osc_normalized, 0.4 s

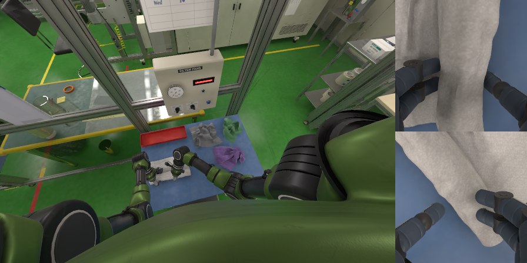R 302 72 875, 3 8 -100, 83 -56 -2, 33, tips 0 -26 145, 12 24 146, -12 23 147. L 312 209 827, -7 -23 -97, -100 0 7, 40, tips 0 29 145, 12 -28 146, -12 -28 146. Base. Camera 95 -14 1823, 45 -11 -88, -23 -97 0

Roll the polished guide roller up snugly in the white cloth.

[-0.016, 0.009, 0.017, -0.079, 0.040, -0.406, 0.69, 0.000, 0.029, 0.000, 0.000, -0.035, 0.000, 0.000, -0.035, 0.000, 0.000, 0.000, 0.000, 0.000, 0.000, 0.000, 0.60, 0.000, 0.000, 0.000, 0.000, 0.000, 0.000, 0.000, 0.000, 0.000, 0.000, 0.000, 0.000]
